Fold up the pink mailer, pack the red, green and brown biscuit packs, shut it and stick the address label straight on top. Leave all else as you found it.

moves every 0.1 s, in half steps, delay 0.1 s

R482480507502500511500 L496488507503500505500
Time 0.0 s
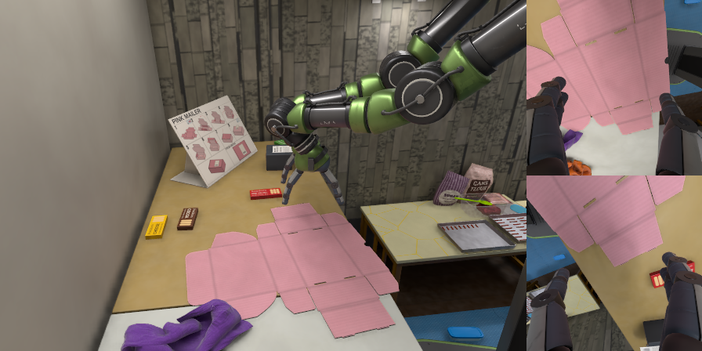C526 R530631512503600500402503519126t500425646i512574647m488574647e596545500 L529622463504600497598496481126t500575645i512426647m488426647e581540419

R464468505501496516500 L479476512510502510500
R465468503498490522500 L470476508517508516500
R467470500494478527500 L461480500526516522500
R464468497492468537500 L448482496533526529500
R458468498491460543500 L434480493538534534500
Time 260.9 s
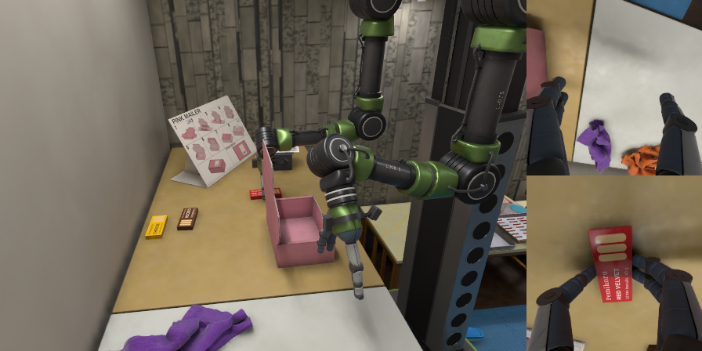C526 R496657544500600500512500401048t500467646i512531647m488532647e587593543 L535626400500600500528500404126t500575646i512426646m488426647e616593436

hold
Ri500498499
Ri500497499m500496499
Rt500504499
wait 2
R502476500
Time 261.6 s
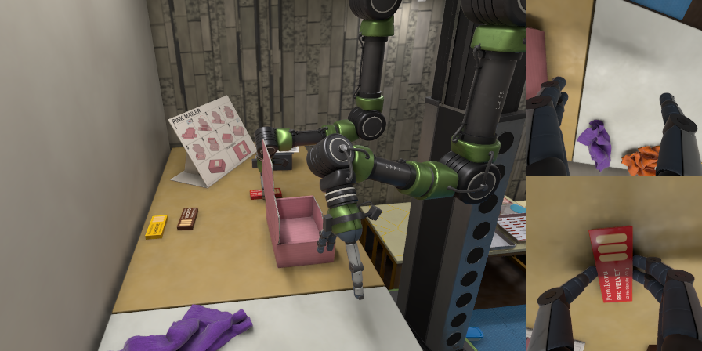C526 R496657544500600500512500401046t500469645i512532646m488531646e587593543 L535626400500600500528500404126t500575646i512426646m488426647e616593436

R502446500
R502404500500496500500
R508376500500490500500
R533372490500478500500
R562388478500464500500
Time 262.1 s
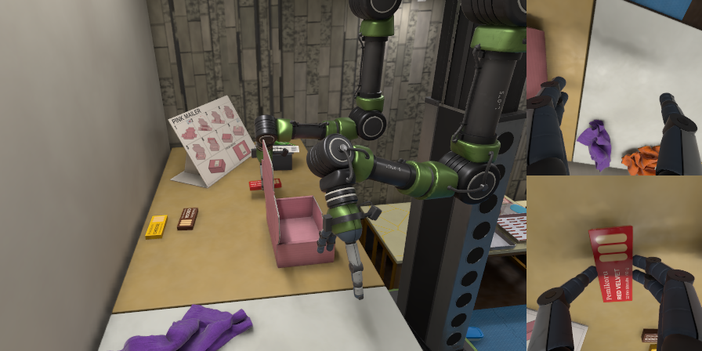C526 R496647544500600500513500401046t500469645i512532646m488531646e588593543 L535626400500600500528500404126t500575646i512426646m488426647e616593436

R593428456500448500500
R606464432500436500500
R592490407500424500500
R567498389500418500500
R542500376498414498500
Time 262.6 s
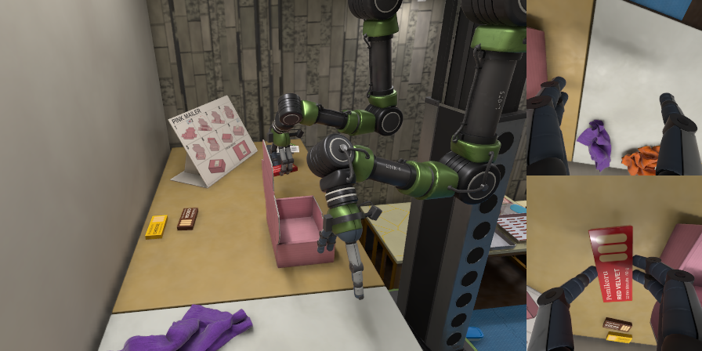C526 R509630536499600501542501409046t500469645i512532646m488531646e604592549 L535626400500600500528500404126t500575646i512426646m488426647e616593436

R529500369498414498500
R524500364498412500500
R524498360498412500500
R528498355498412500500
R529498349498414500500
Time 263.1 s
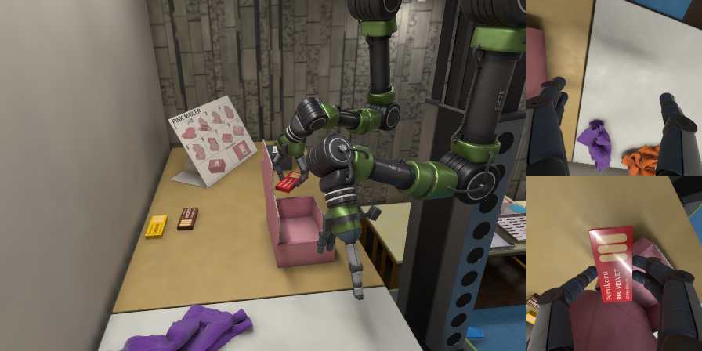C526 R517629508500600501589501454046t500469645i512532646m488531646e602591556 L535626400500600500528500404126t500575646i512426646m488426647e616593436

R527506346498416500500
R524522352498424500500
R514564382498446500500
R501604423498470500500
R494630460
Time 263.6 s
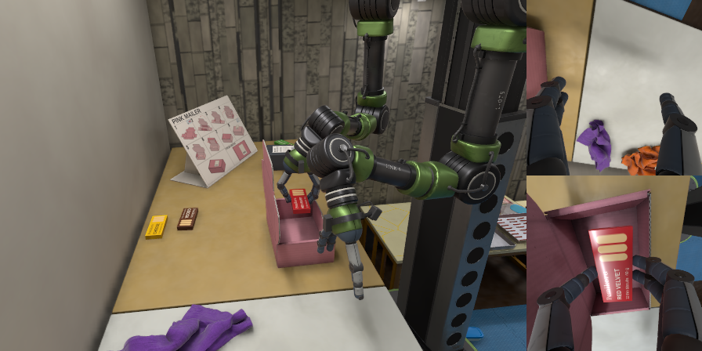C526 R521631480500600501600500507045t500469645i512532646m488531646e593593551 L535626400500600500528500404126t500575646i512426646m488426647e616593436

R491630484
R495602495
R498568500
R500540500
R502526500
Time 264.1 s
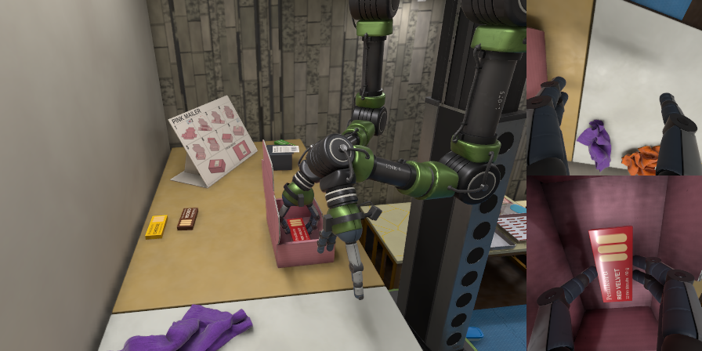C526 R519653475500600501599500512045t500469645i512532646m488531646e591593548 L535626400500600500528500404126t500575646i512426646m488426647e616593436

R502516500
R504510501
hold
hold
hold
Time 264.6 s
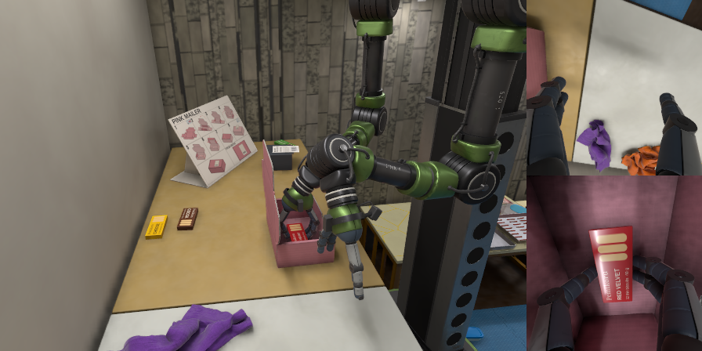C526 R519657475500600500599500512045t500469645i512532646m488531646e591593548 L535626400500600500528500404126t500575646i512426646m488426647e616593436

Rt500503500i500498500m500497500
Rt500501500i500499500m500499500
Rt500499500i500501500m500501500
Rt500498500i500502500m500502500
Rt500497500i500504500m500503500
Rt500496500i500504500m500504500
Rt500496500i500503500
hold
